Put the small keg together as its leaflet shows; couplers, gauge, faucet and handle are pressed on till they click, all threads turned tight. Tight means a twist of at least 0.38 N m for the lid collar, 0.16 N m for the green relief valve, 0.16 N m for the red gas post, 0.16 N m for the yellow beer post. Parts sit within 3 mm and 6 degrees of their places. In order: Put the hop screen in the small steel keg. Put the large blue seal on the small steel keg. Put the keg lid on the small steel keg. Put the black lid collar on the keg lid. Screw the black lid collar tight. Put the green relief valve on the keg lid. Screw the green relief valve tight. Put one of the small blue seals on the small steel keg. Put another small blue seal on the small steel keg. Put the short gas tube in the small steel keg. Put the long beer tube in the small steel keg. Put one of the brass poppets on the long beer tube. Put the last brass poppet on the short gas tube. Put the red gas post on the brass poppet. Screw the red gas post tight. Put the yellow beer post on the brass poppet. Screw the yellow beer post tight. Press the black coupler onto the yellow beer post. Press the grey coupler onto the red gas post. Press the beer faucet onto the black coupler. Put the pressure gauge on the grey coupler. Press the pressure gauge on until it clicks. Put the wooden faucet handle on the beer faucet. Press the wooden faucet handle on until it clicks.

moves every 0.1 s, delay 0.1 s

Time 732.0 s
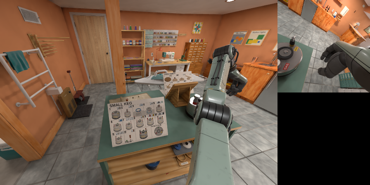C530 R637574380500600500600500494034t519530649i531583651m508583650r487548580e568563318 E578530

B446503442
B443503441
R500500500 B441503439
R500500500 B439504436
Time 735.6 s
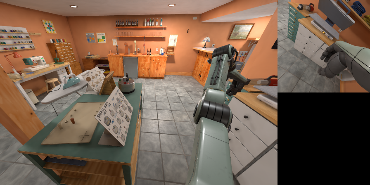C530 R637574381500600500600500494034t519530649i531583651m508583650r487548580e567562316 E578530

hold
hold
hold
B500500501
B497500505
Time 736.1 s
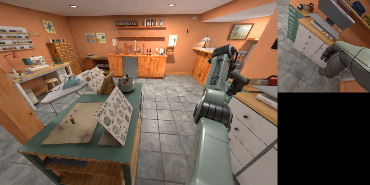C530 R637574381500600500600500494034t519530649i531583651m508583650r487548580e567562316 E578530

B492500513
B487500524
R496498501 B483499536
B478499545
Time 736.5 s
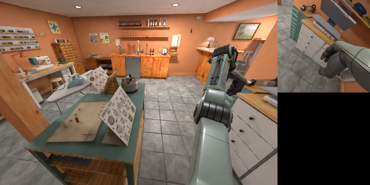C530 R637574381499600500600501494034t519530649i531583651m508583650r487548580e569562316 E578530

B474498551
R499499499 B470498559
R498499500 B467497564
B465497568
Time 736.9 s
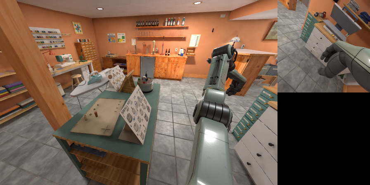C530 R636574381500600500600500494034t519530649i531583651m508583650r487548580e570561315 E578530

R498499501 B463497569
B462496569
B462496570
B463496567
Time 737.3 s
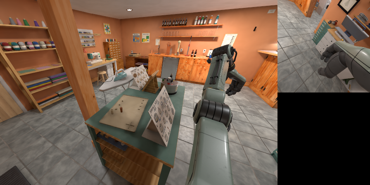C530 R636574381500600500600500494034t519530649i531583651m508583650r487548580e571561315 E578530

B464496563
B465496559
R501500498 B467497553
B471497546
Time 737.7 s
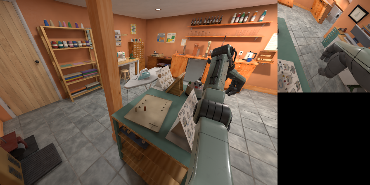C530 R636574381500600500600500494034t519530649i531583651m508583650r487548580e571561315 E578530

B475497540
B479498533
R502500499 B483498525
B488498519
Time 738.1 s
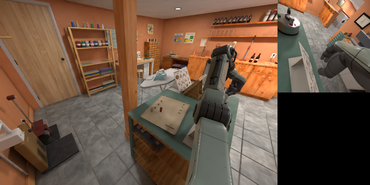C530 R637574381500600500600500494034t519530649i531583651m508583650r487548580e569562316 E578530

R502500499 B493498511
R503501499
hold
hold
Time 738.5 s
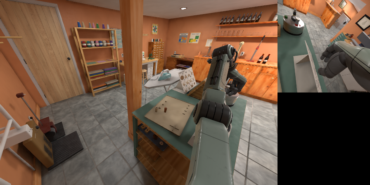C530 R637574381500600500600500494034t519530649i531583651m508583650r487548580e567562316 E578530

hold
hold
hold
hold
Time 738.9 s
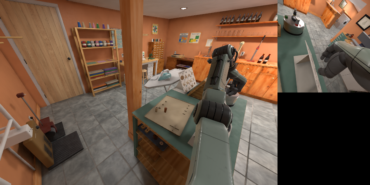C530 R637574381500600500600500494034t519530649i531583651m508583650r487548580e567562316 E578530

hold
hold
R490497509 B500500500
R479497518500499500500
R469507525500494499500
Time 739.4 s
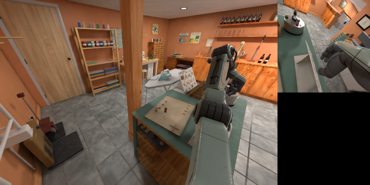C530 R635574383500600500600500494034t519530649i531583651m508583650r487548580e566560317 E578530

R465519530500488499500
R465527532500486500500
R466529530500485500500
R466529528500485500500
